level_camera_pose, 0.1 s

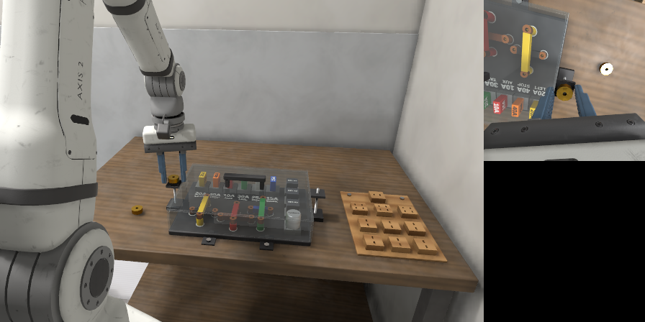R -155 378 705, 1 100 -1, -98 0 -18, 33. Base. Camera 458, 0 43 90, 100 -1 0
R461594426501600499402500482033 B500500500

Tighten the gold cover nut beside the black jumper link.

R461594426501600500402501482033
